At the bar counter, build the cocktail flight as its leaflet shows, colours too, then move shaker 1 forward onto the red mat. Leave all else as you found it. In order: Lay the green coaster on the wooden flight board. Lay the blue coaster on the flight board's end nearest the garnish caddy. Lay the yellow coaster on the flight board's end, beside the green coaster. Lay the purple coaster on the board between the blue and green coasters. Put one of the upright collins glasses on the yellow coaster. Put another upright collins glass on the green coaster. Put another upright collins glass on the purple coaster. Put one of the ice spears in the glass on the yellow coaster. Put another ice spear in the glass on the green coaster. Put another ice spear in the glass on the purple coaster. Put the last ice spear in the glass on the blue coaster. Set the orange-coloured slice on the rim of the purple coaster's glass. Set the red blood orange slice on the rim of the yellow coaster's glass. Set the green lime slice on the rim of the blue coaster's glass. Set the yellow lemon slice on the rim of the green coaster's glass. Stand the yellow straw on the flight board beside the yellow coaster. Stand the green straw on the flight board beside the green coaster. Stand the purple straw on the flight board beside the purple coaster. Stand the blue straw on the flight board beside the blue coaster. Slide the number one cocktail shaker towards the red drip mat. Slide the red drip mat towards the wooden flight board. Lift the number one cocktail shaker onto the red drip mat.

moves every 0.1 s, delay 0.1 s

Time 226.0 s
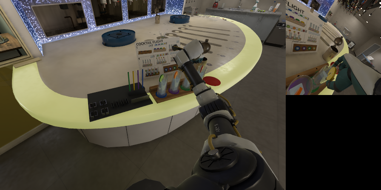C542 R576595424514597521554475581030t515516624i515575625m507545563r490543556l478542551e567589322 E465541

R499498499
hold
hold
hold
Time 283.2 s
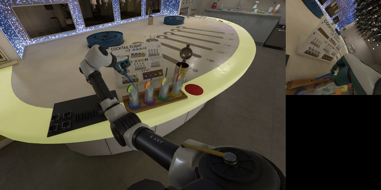C542 R474591399539591515519476595000t515537624i516556625m507545563r490543556l478542551e484596310 E465541

R500499498
Rt502508498
hold
hold
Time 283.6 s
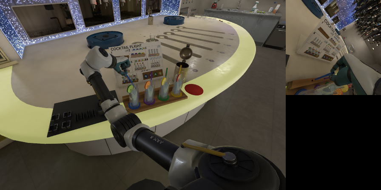C542 R474592399539591516520475595000t515537624i516556625m507545563r490543556l478542551e484596310 E465541

hold
R498501498499500500500
R496504498498501500500
R493505497
R491504496
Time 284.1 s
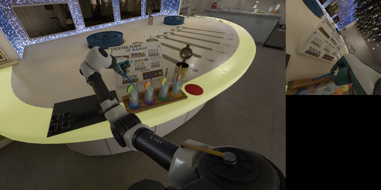C542 R473593398539591514520476595000t515537624i516556625m507545563r490543556l478542551e483596310 E465541

R491503495
R493502496
R502498499499500504500
R513494503497500509500
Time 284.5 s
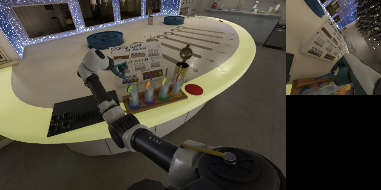C542 R470595398539591514520477595000t515537624i516556625m507545563r490543556l478542551e482596308 E465541

R522492507495500513500
R523494508495500513500
R514495504497500509500
R505497500
